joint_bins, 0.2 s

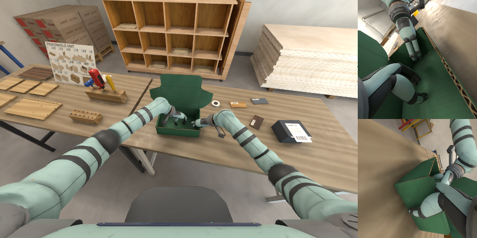R joints 28 28 -29 88 77 -66 -46, 502 -116 22, 40 1 -92, 10 99 5, 18, tips 13 29 105, 18 60 106, 3 60 106. L joints 53 15 -47 57 89 -66 -26, 526 -6 15, 1 -1 -100, -25 97 -1, 31, tips 12 -19 104, 17 -64 106, 3 -61 106. Torso joints 335. Base. Head 0 49. Camera 87 1 609, 63 0 -78, 0 -100 0

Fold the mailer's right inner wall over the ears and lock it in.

128 128 128 128 128 128 128 0 130 144 120 127 117 124 128 122 126 128 128 128 128 128 128 128 129 129 130 128 128 128 128 128 126 127 128 128 128 128 128 128
